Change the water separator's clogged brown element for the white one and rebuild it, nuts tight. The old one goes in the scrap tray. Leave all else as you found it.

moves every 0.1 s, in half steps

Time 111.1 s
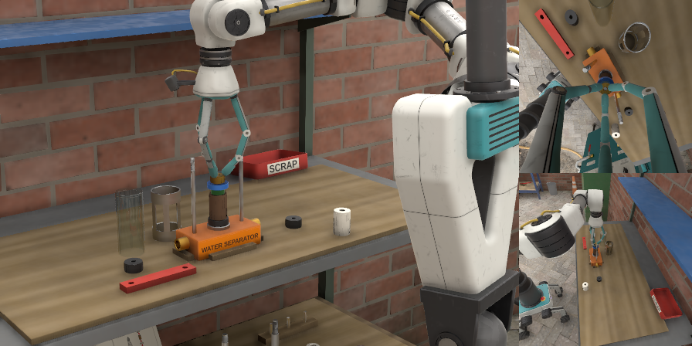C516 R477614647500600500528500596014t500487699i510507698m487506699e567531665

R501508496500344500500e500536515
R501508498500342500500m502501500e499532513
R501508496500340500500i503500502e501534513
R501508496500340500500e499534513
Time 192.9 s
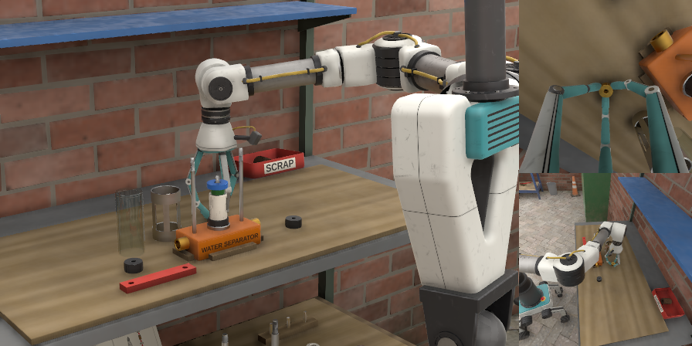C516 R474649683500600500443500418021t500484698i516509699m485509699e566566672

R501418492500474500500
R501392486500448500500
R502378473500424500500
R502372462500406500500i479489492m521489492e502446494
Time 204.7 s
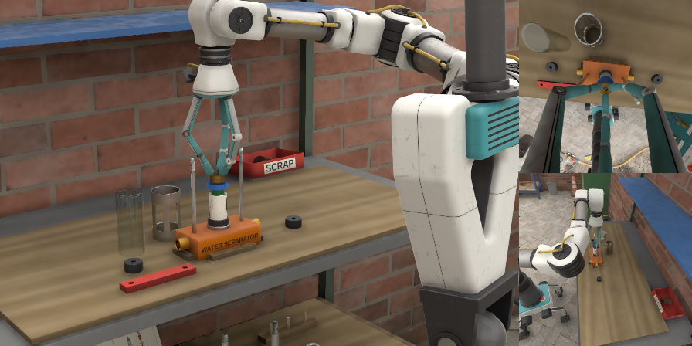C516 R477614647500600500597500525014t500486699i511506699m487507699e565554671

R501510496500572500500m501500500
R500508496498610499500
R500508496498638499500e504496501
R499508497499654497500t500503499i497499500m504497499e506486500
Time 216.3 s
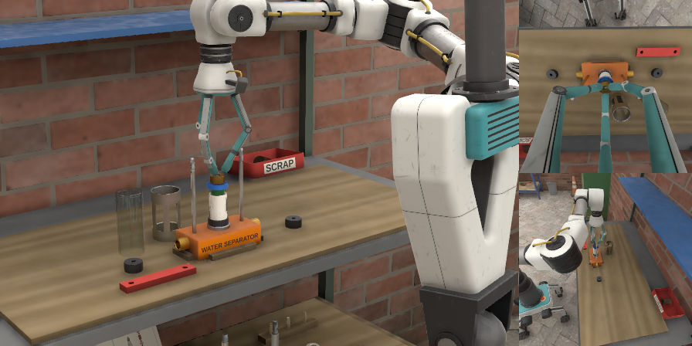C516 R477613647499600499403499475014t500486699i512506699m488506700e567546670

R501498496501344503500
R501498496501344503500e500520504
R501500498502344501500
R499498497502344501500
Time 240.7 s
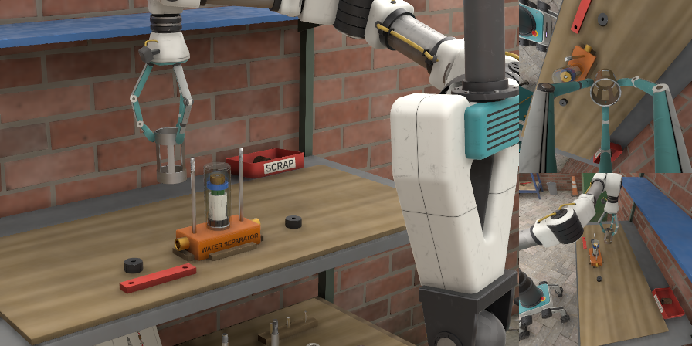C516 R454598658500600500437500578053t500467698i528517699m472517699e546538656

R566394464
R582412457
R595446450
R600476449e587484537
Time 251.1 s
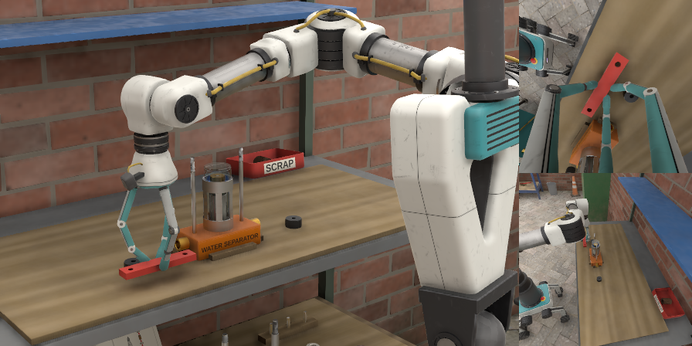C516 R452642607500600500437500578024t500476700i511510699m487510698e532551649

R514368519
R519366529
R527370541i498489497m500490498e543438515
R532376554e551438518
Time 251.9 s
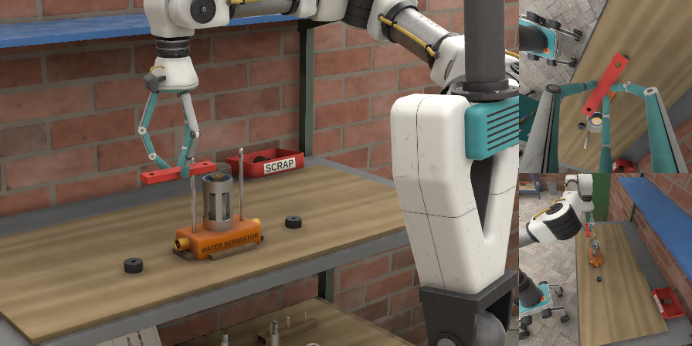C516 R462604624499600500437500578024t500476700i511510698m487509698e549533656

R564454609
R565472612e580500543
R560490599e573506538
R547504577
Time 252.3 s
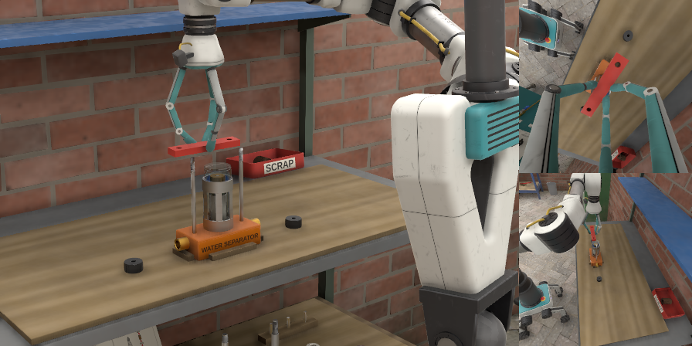C516 R472599642499600500437500578024t500476700i511510698m487509698e562533663

R530510549t500516495i499489498
R515508523
hold
hold
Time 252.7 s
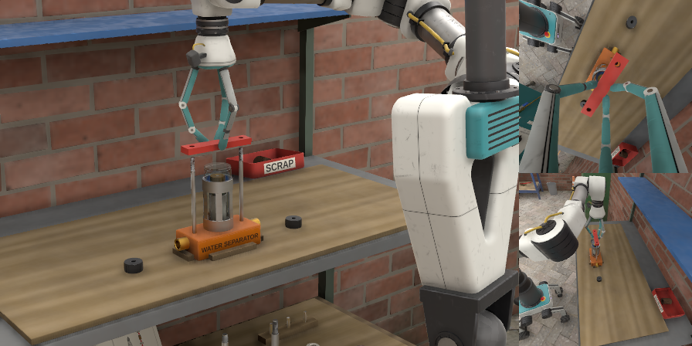C516 R476600648500600500437500578024t500476700i511509698m487509698e566535666

R501498496
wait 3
R499500497
R498504499
R498510499
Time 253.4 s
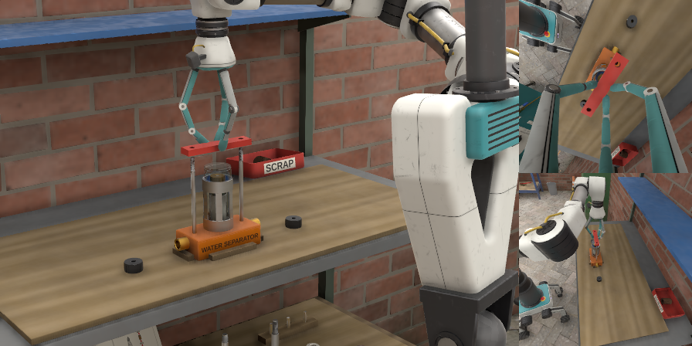C516 R476601649500600500437500578024t500476700i511509698m487509698e566535666

R499514497
R500518496
R501522496
R501528498
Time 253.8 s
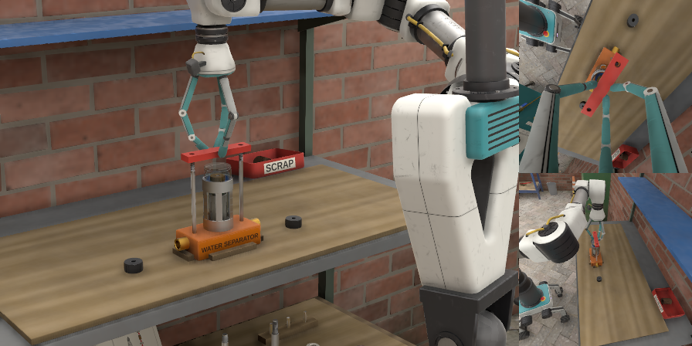C516 R476605649500600500437500578024t500476700i511509698m487509698e566536666

R501532498
R501528498
R501518496
hold
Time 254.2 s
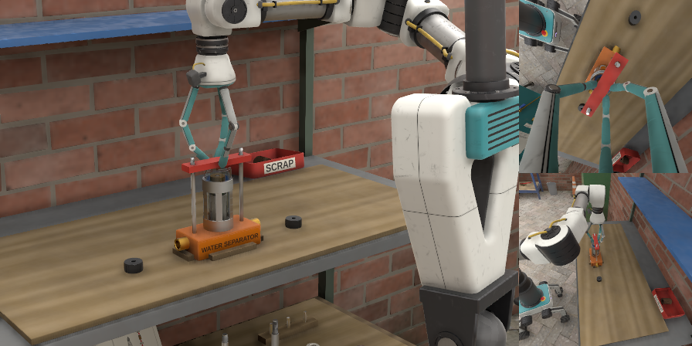C516 R476609649500600500437500578024t500476700i511509698m487509698e566539667

R500500496
hold
R499500497
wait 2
Rt500509498i499495499m500495499
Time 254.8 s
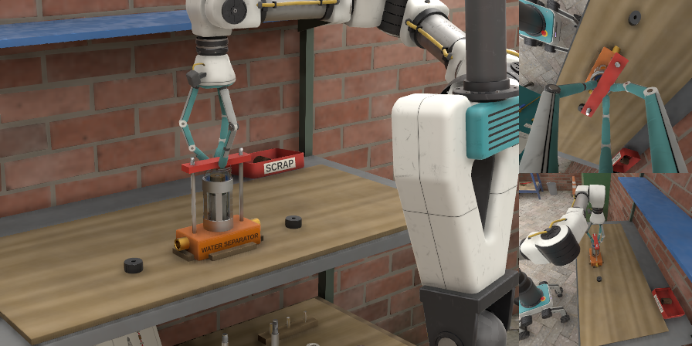C516 R476609649500600500437500578024t500476700i511509698m487509698e566539667

Rt500501500i499500500m500500501
Rt500499500i501500500m499500500
Rt500498500i502500500m498500500
Rt500498500i503500500m497500500
Rt500497500i503501500m497501500
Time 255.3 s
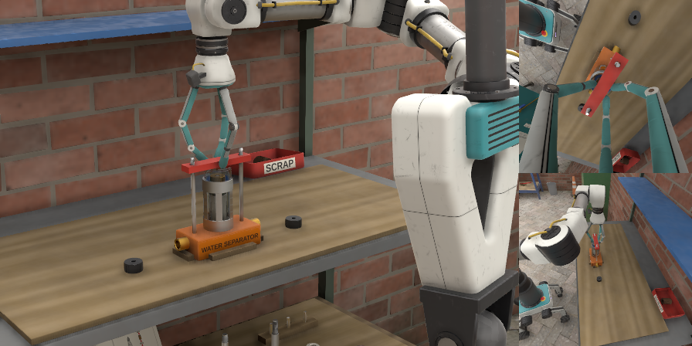C516 R476609649500600500437500578029t500473699i513511698m485511698e566539667

Rt500491500i513506501m489505501
Rt500490500i513505501m489505501
Rt500492500
Rt500497500
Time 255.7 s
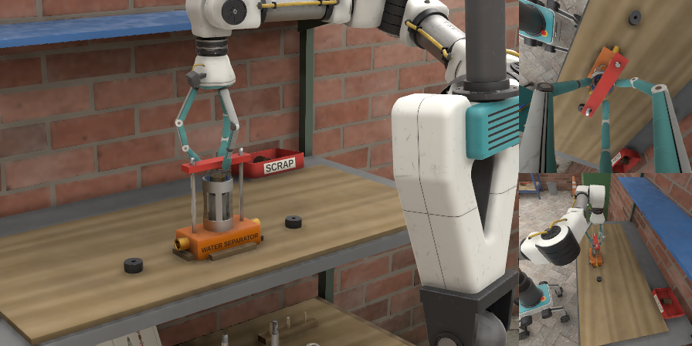C516 R476610649500600500437500578053t500463699i526516699m474516699e566539667

Rt500503500i501500500
Rt500505500
R501494496
R501490496t500503500
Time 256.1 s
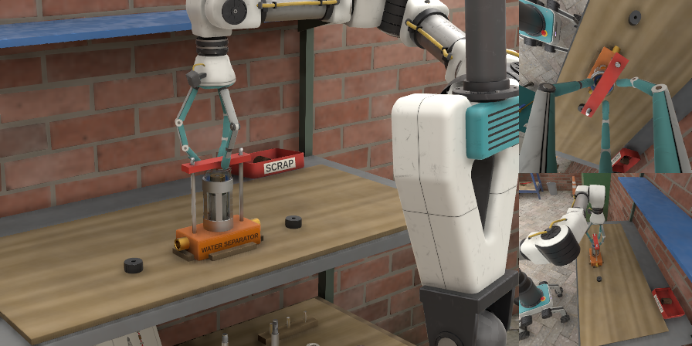C516 R476609649500600500437500578050t500467699i527516699m474516699e566539667

R501482498
R499472497
R507464503500496500500t500501500i499499500m501499500
R523458513500490500500t500505499i494496499m506496499
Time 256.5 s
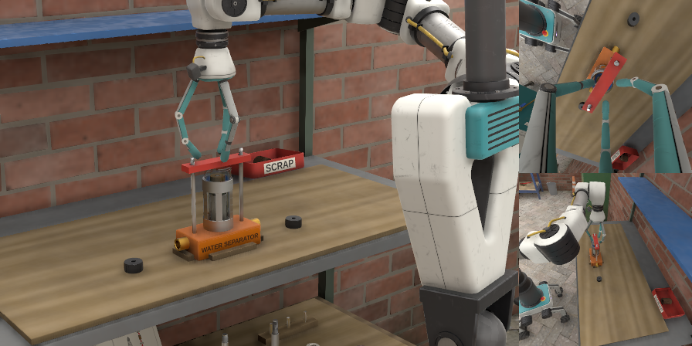C516 R476605649500600500436500577048t500470699i526515699m474515699e566538667

R548458530500470500500t500502500i499499500m501499500e551490514
R573460549500440500500t500503500i497498500m503498500
R593468565500410500500t500499501i502501501m498501501
R602480573500390500500
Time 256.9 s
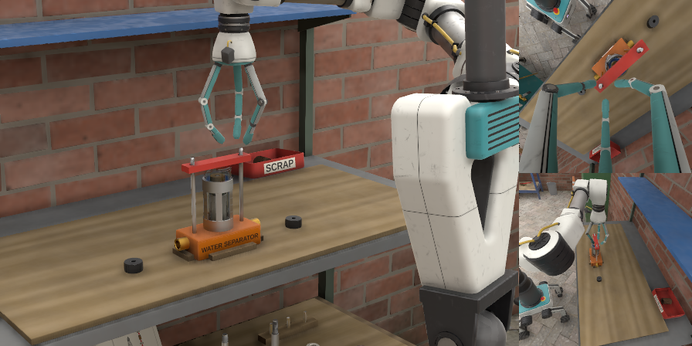C516 R488599657499600500414499552043t500472700i524514699m476514699e576537670

R604502574501380498500e604540531
R603524571501374498500e601550527
R594550566501374498500e599554522
R583574557501374498500e590562518
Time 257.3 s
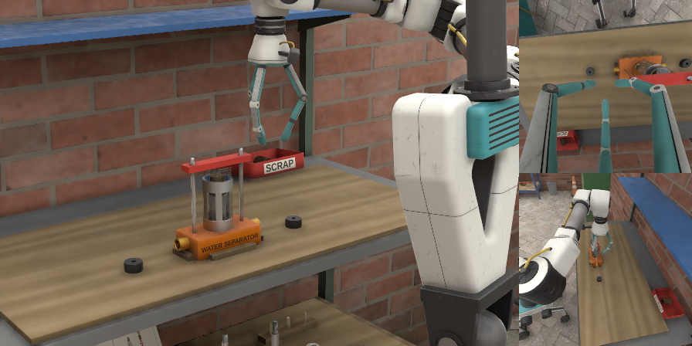C516 R504604669500600500401499485044t500471700i525514700m475514700e593544675

R567592548502374501500e576562515
R555608535502372501500e563566510
R540618524500376500500e546560508
R528622517501382498500
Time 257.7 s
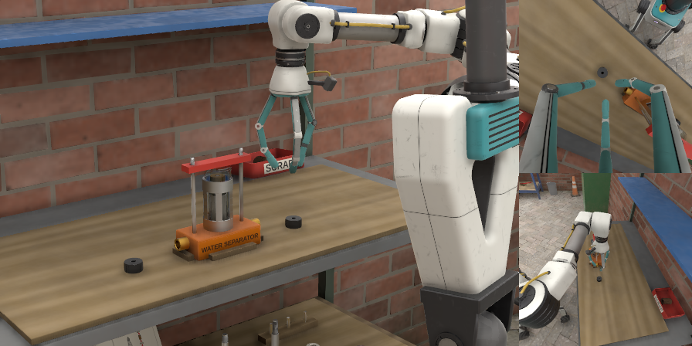C516 R513622676500600499434499425044t500471700i525514700m475514700e604554677

R518616509501404498500
R509600504502432501500
R506572500502462501500
R503538497
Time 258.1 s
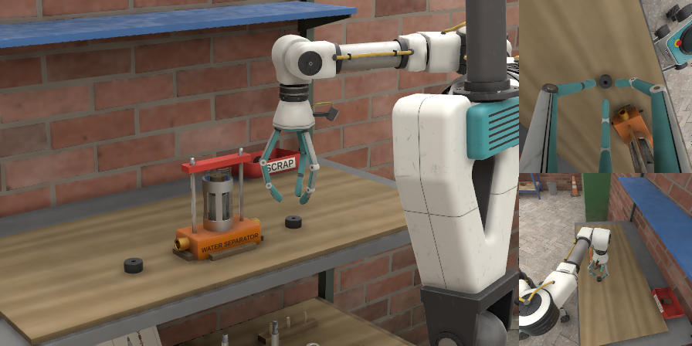C516 R515638677500600500466500406044t500471700i525514700m475514700e606562677

hold
hold
R501498498500500500500
R501498498
hold
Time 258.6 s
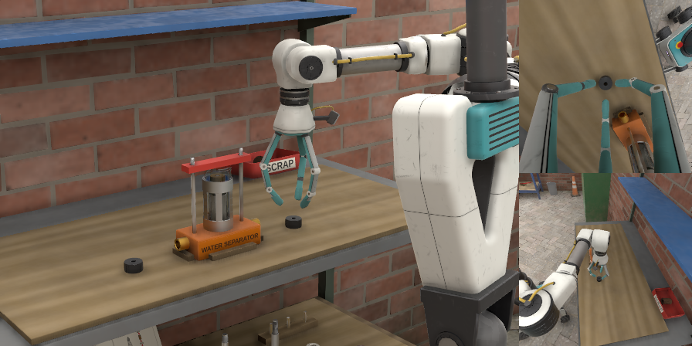C516 R515639677500600500467500405044t500471700i525514700m475514700e607563677

hold
R500504496
R500512496
R501526496
R501536498
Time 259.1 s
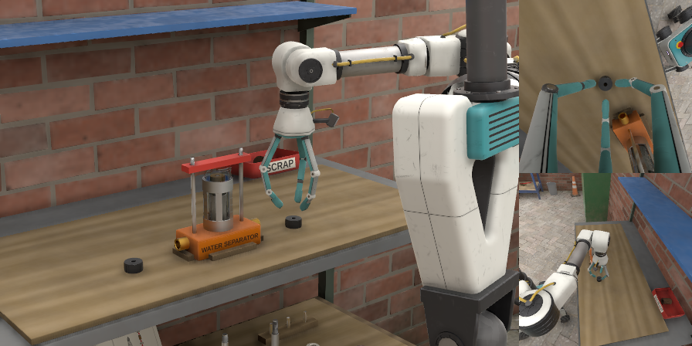C516 R514641677500600500467500405044t500471700i525514700m475514700e606563677

R501544498
R501548498
R501538498
R501526496
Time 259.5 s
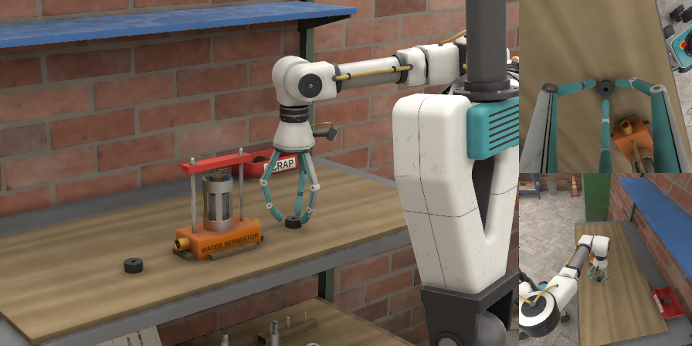C516 R515648677500600500467500405044t500471700i525514700m475514700e606566677

hold
R501504496
hold
Rt500504500i497498500m503498500
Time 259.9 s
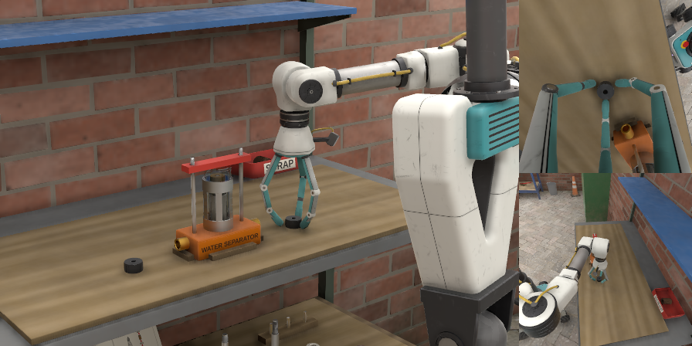C516 R515650677500600500467500405044t500471700i525514700m475514700e606567677

Rt500509500i493496500m507495500
Rt500502499i498499499m502499499
R499496497t500506498i492495498m508495498
Rt500512496i485491495m515492495
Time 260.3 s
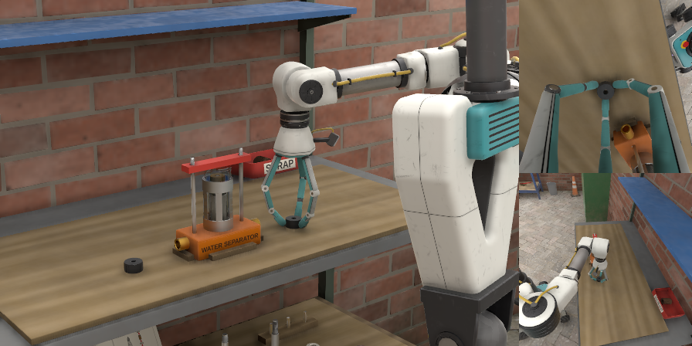C516 R515650677500600500467500405032t500478699i519511699m481511699e606567677

Rt500517495i479488493m521488493
Rt500516495
Ri480488493
hold
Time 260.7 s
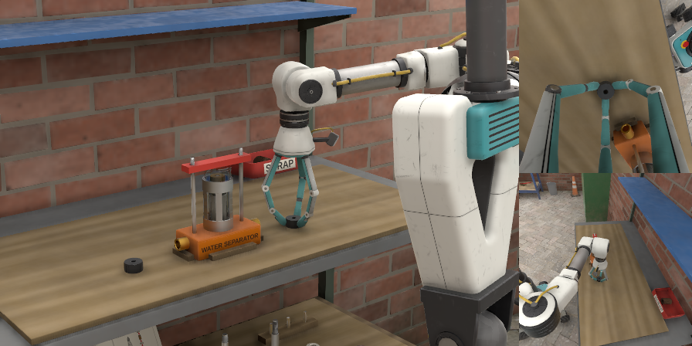C516 R515650677500600500467500405027t500480698i518511699m483510698e606567677

hold
R501488498m520489493
R501474496500498500500
R500446496500486500500e503476499
R496418494500470500500
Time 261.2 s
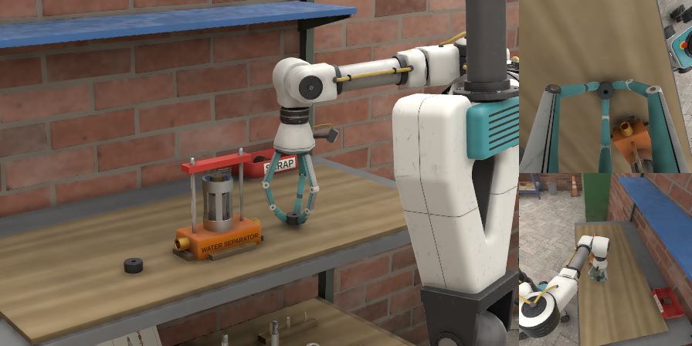C516 R515647677500600500469500405027t500480698i518511699m483510699e606566677

R489392489502440501500
R484378485500412500500
R475372477500390500500
R466370471500380500500e465450497
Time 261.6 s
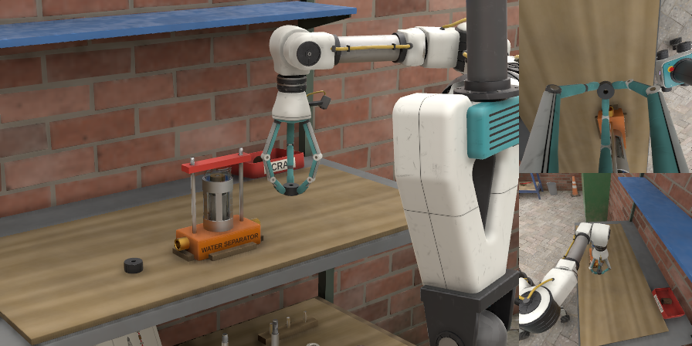C516 R512629675500600500509500400027t500480698i518511699m483510699e604559677

R455374461500378500500
R448380453500378500500
R438390445500378500500
R429400440500378500500e417460486
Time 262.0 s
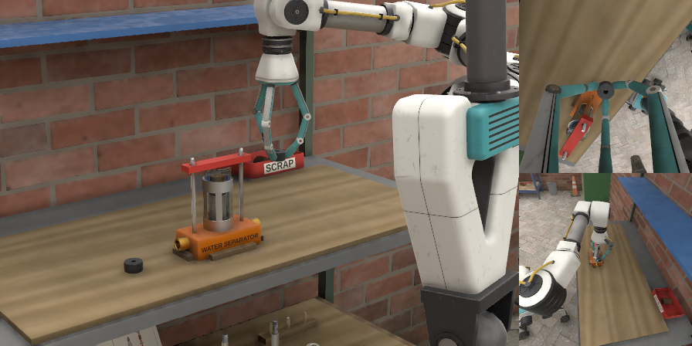C516 R504610669500600500570500429027t500480698i518511699m483510699e595551676

R422418432500384500500e410464483
R418438431500398500500e407468480
R429468440502426501500e425484483
R449494456500456500500e446500489
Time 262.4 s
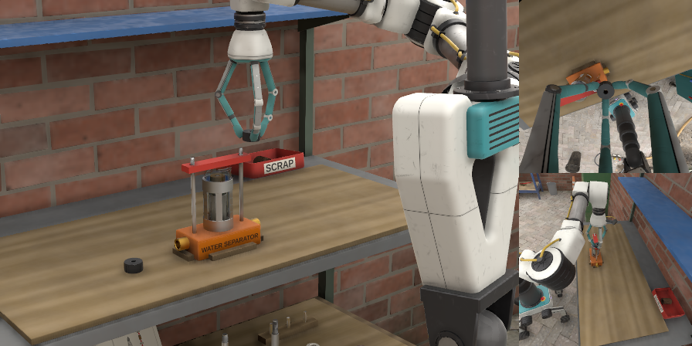C516 R492599659500600500598499480027t500480698i518511699m483510699e580546673

R474506474t500515496i480487492
R490504487499494502500
hold
R500498496
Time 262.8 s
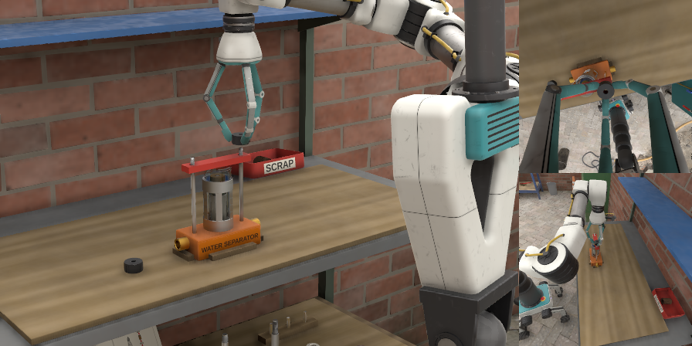C516 R488600656500600500599500489027t500480698i518510699m483510699e577546673

hold
hold
R499502497
R501504498
R501510498
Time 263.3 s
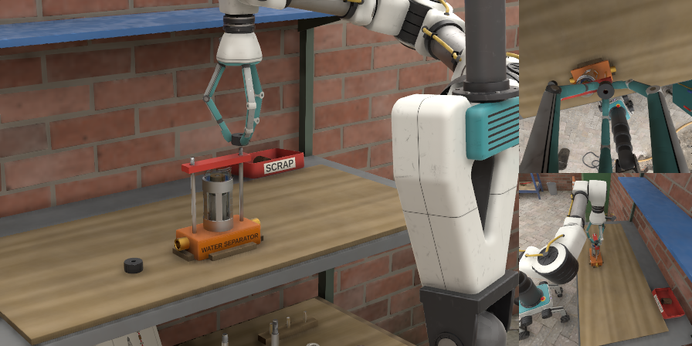C516 R488600656500600500599500488027t500480698i518510699m483510699e576547673

R501514496
R500520496
R500522496
R501518498
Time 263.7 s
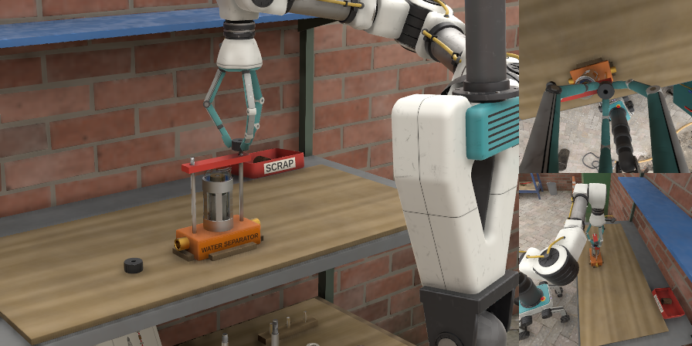C516 R488603656500600500599500488027t500480698i518510699m483510699e577548673

R501512498
R501504498500506500500
R501502498500514500500
R501502498500536500500
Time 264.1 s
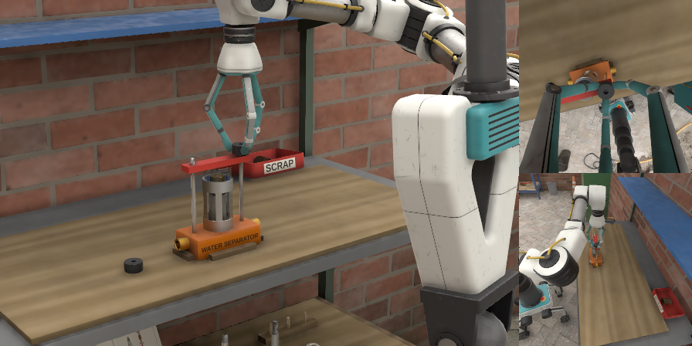C516 R488605656500600500599500486027t500480698i518510699m483510699e577549673

R501500498500560500500e506494500
R501500498501596498500
R501500498501626498500
R501502498501648498500e504484495
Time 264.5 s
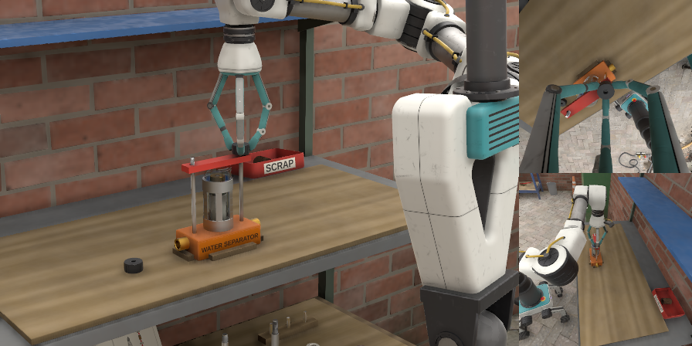C516 R488605656500600500583500445027t500480698i518510699m483510699e577547673

R501502498500656500500
R501500498500660500500e508478497
R501502498500660500500
R501502498500660500500e504478495
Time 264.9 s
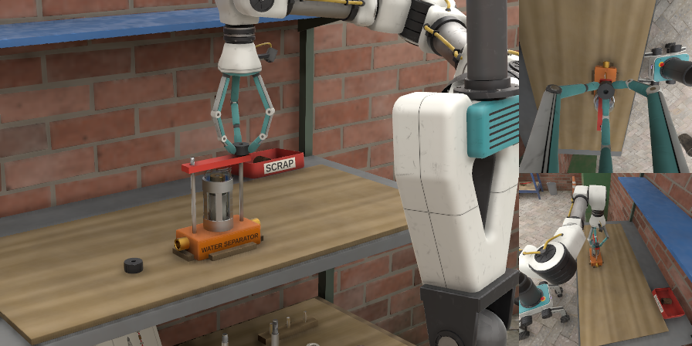C516 R488605656500600500512500401027t500480698i518510699m484511699e578544672

R501502496500660500500
R501502498498660499500
R501500498498660499500i479488492m518488493e504480495
R501500496498660499500
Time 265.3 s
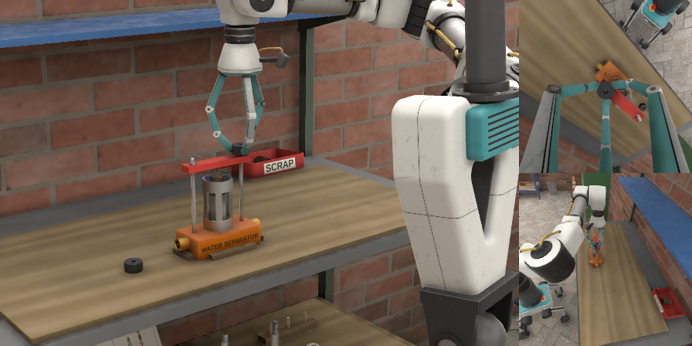C516 R488605656500600499430499428027t500480698i518510699m484510699e579541672

R500502496501660498500e503474493
R500502496501660498500
R500502496501658498500e501476492
R500502496500658500500
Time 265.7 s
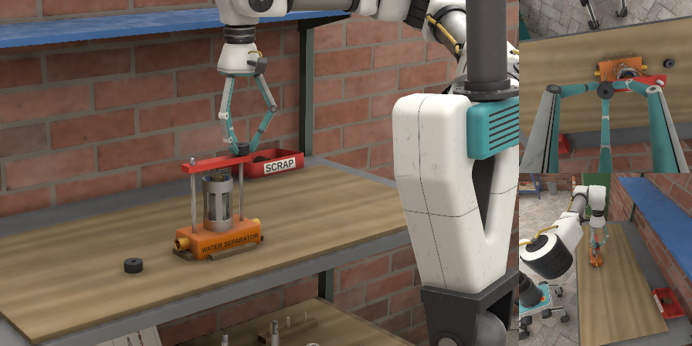C516 R488605656500600500400500509027t500480698i518510698m483510699e579537670

R499500497500658500500e506474491
R499502497500660500500
R499500497500660500500e504470489
R499502497500660500500
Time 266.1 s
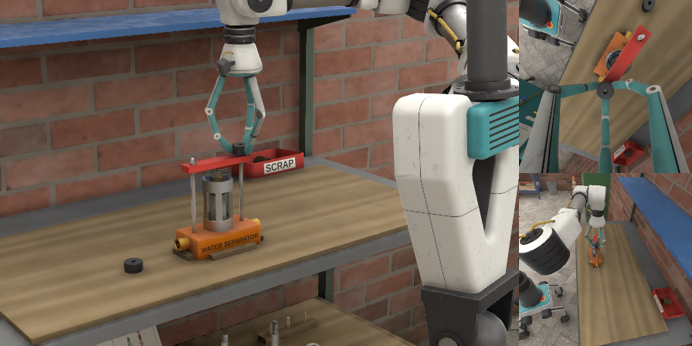C516 R488605656500600500443500582027t500480699i518510698m483509699e579532669

R499502497500660500500e503472488
R499502497500660500500
R499502497500656500500e501470486
R499500497500636500500
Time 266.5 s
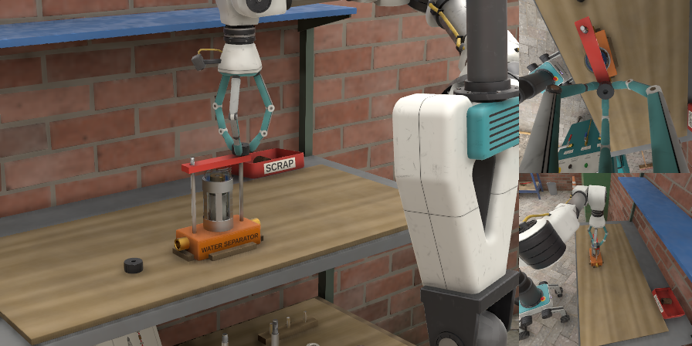C516 R488605656500600500528500596027t500480699i517510698m483510699e579527666

R499500497500608500500t500511497i485491495m514491495
R499500497500568500500t500504499i495497499m505497499
Rt500499500i501500500m499500500
Rt500499500i501500500m499500500
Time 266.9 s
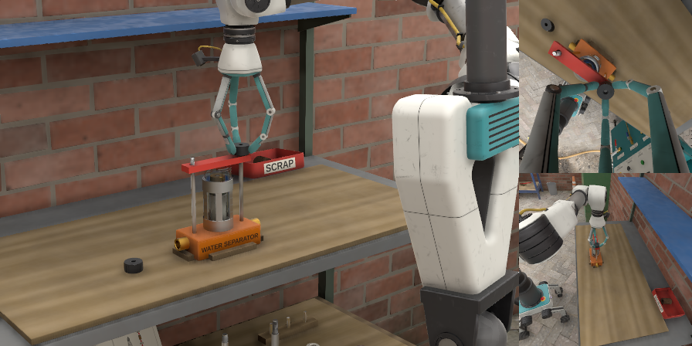C516 R488605656500600500569500572030t500479699i518511699m482510699e579524665

R499502497500504500500t500498500i501501500m499501500
Rt500498500i502501500m499501500
Rt500497500m498501500
Rt500499500
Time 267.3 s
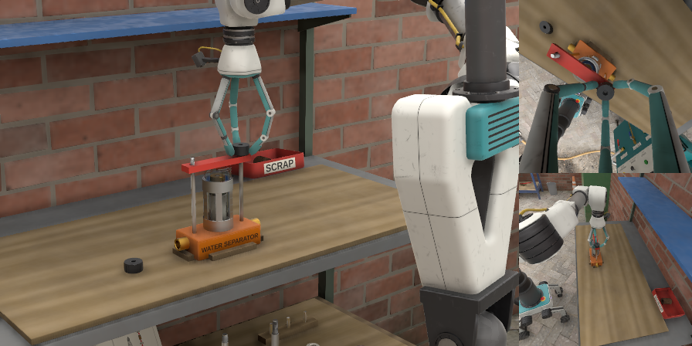C516 R488606656500600500571500571036t500475699i521512699m479512699e579524665

R501496496500496500500m498501500
R501496496500474500500t500499500i501501500
R501496498500446500500i502501500e501512507
R501498498502406501500t500498500m499501500
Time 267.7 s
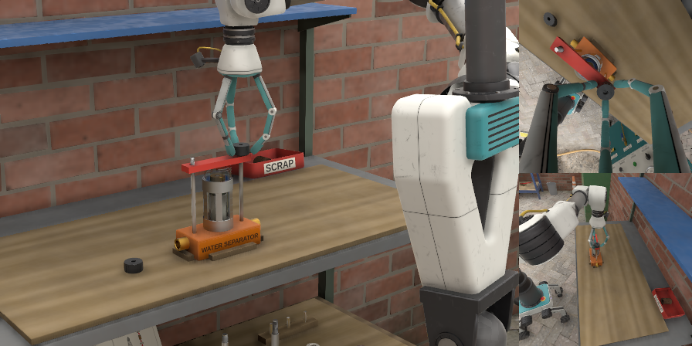C516 R488606656500600500558500582039t500474699i522513699m478513699e579525665

R501498498502376501500t500499501i501501501
R501498496500356500500e502532516
R501498498500350500500
R500498496500346500500
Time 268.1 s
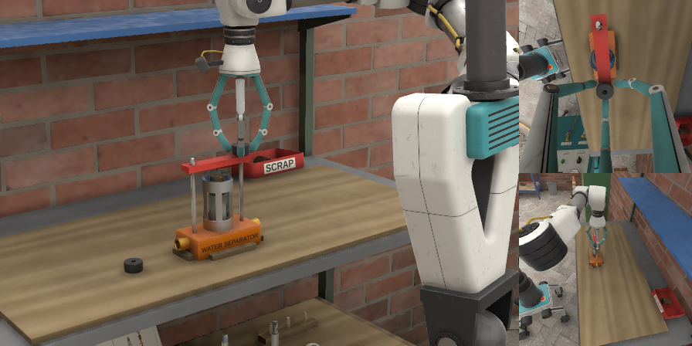C516 R488605656500600500484500599041t500473700i523514700m477513699e579529667

R500498496500346500500e501532513
R500498496499344502500
R501498498500344500500e500528511
R501498498500344500500
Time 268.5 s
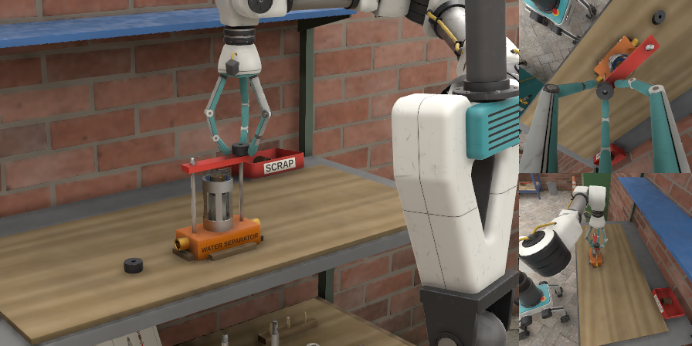C516 R488606656500600500414500551041t500473700i523514700m477513699e579534669

R501498498502344501500e498528510
R500498496500344500500
R501498496500344500500e497524507
R501498496500346500500
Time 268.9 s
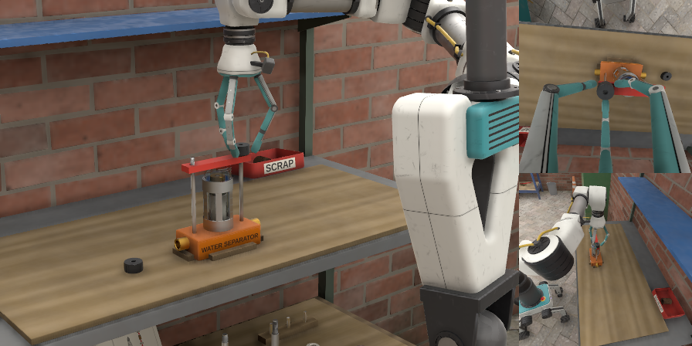C516 R488606656500600499405500468041t500473700i523514700m477513699e579538671

R499498497499346502500
R500496496501346503500e497526507
R501498496502344501500
R501496496502344501500e496520505
